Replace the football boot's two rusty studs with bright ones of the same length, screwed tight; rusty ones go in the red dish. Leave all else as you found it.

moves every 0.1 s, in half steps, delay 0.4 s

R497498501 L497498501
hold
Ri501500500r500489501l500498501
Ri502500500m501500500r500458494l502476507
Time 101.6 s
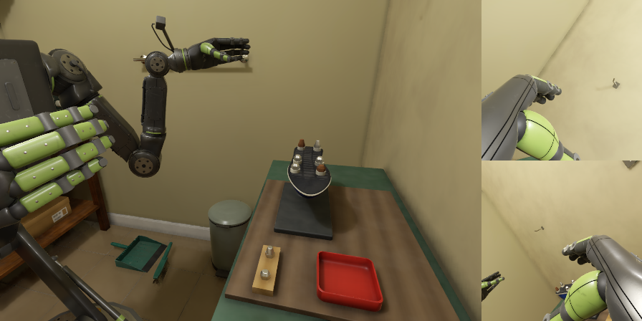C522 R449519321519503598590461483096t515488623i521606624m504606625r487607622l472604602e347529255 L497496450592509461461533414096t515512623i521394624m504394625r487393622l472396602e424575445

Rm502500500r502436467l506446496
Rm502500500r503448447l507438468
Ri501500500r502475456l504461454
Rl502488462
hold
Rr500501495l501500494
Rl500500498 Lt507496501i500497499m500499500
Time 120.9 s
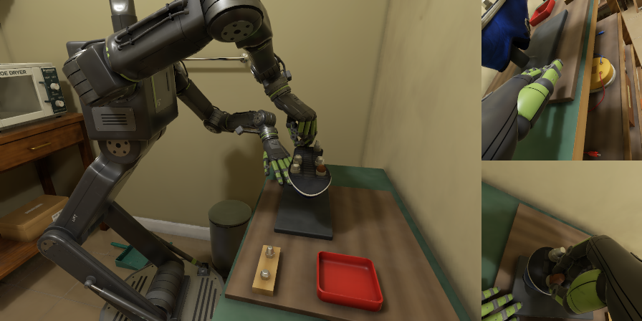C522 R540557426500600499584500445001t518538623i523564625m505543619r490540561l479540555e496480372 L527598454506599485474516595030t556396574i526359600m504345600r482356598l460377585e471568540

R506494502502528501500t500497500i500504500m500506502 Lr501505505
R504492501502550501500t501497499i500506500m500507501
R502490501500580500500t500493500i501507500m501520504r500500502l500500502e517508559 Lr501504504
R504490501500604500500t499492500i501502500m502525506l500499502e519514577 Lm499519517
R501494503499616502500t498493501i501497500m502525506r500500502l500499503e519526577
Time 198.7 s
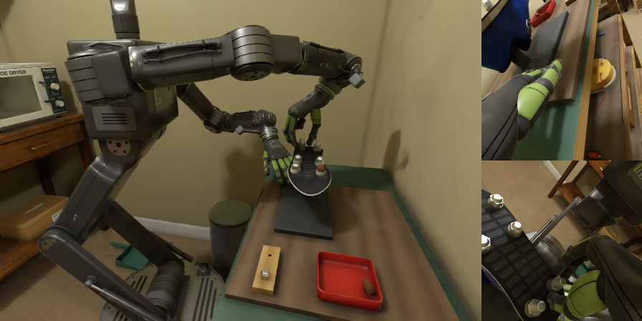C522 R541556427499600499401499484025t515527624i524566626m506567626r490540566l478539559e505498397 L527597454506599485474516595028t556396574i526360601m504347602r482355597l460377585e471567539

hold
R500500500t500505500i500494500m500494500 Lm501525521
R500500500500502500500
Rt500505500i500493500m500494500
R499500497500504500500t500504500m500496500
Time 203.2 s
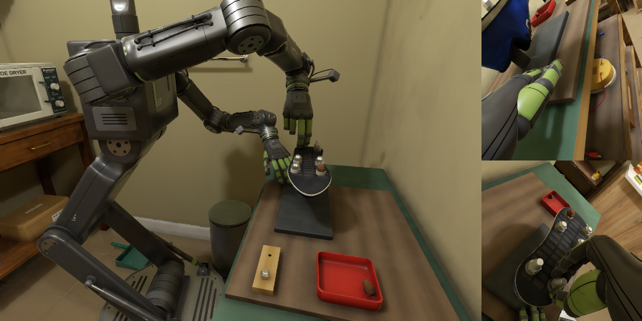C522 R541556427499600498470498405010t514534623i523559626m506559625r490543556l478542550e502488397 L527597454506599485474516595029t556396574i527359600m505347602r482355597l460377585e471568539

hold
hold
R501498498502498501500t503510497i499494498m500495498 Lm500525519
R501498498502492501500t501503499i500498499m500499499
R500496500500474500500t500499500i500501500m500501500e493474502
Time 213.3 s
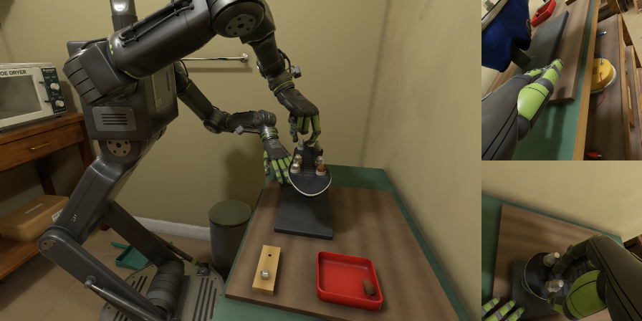C522 R541554427500600500585500447025t515527624i524567625m506567625r490541564l478539557e495477370 L527598454506599485474516595029t556396574i527360601m504346602r482355597l460377585e471568540

R503498499502424501500l500500501
R503500499500434500500 Lm501523519
R501500498500436500500
R501500498502436501500
R503498499500434500500e507564481 Lm500524519
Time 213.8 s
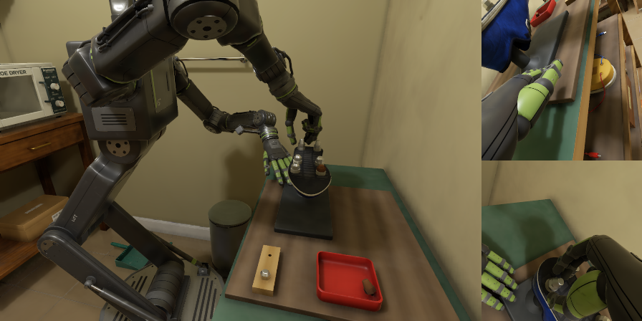C522 R541554426500600499591501540025t515527624i524567625m507567625r490540566l479539559e486482350 L527598454506599485474516595029t556396574i527360601m504346601r482355597l460377585e471568540

R501498498500434500500e513580488
R499500497500428500500
R501500498500420500500 Lm500524520
R500500500500412500500 Lm501525520
R499500502501400498500e543528563
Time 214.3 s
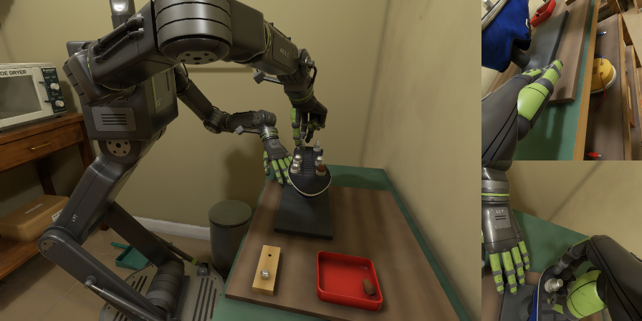C522 R541554426499600499551501586025t515527624i524567625m506567625r490540566l478539560e487495345 L527598454506599485474516595028t556396574i527360601m504347601r482355597l460377585e471568540

R499500502501390498500
R500500500500384500500
R500500500498382499500e549504622 Lm500525521
R499502502498384499500
R499504502498388499500e522486619
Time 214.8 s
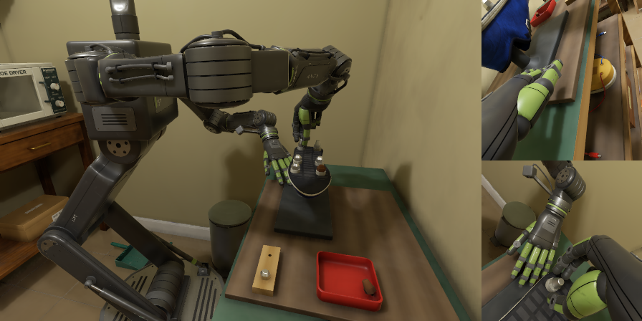C522 R541554426500600500471500596025t515527624i524567625m506567625r490540566l478539560e497506359 L527598454506599485474516595028t556396574i527359601m505347602r482355597l460377585e471568540

R500508500498400499500e510468602
R501506498497416497500e503452580 Lm500525521
R501502496497438497500e498458557
R500500496498468499500
Lm500526521
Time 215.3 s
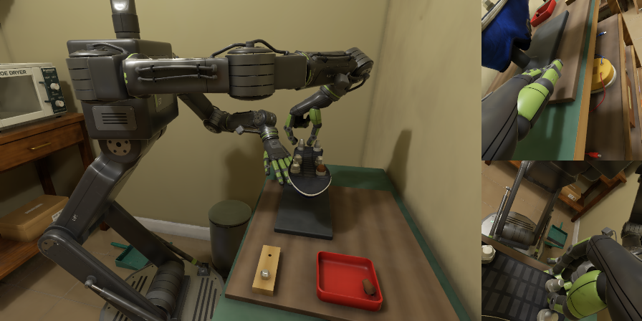C522 R541556427498600501402498520025t515527624i524567625m506567625r490540566l478539560e505504389 L527598454506599485474516595029t556396574i527359601m505346601r482355597l460377585e471568540

hold
hold
hold
Rt500505500i500496500m500496500
R500500500500502500500m500495500
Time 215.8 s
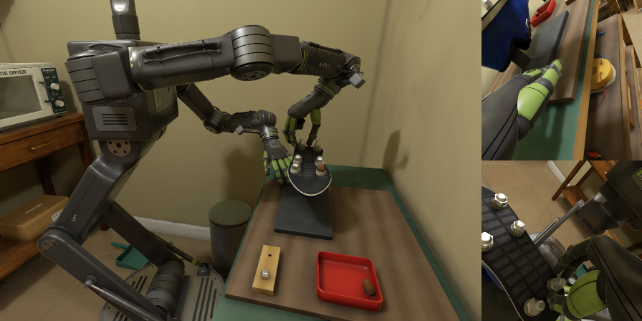C522 R541556426499600500401499483025t515527624i524567625m506567625r490540566l478539560e505499396 L527597454506599485474516595029t556396574i527359601m504346602r482355597l460377585e471568540

Ri500496500
R499498497500504500500t499504500i500496500m500495500
R499498497500514500500t499504500i500496500m500496500
R499498497500526500500t500502500i500499500m500499500
R499500497501548498500t501506498i499498499m500497498r500500498l501500499e500496466
R499500497501570498500t501510496i499497498m500495497r500500497l501500497
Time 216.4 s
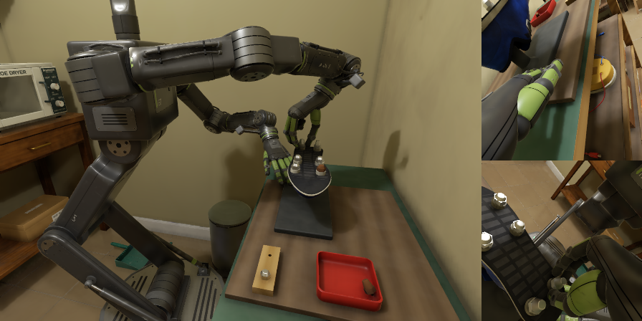C522 R541556427499600499401499485015t515532624i524562625m506562625r490540566l478539560e505499396 L527598454506599485474516595029t556396574i527359600m504346602r482355597l460377585e471568540

R500500496500592500500t502511496i499495498
R498498495502610501500t502511496i499494498m499495498r500500497l501500497
R497498497503616499500t503513496m499493497r500500497l501500498e469500371 Lm500526521
R497496497501616498500l500500498
R496496499501618498500t504514496i499493498m500493497r500500497l500500498
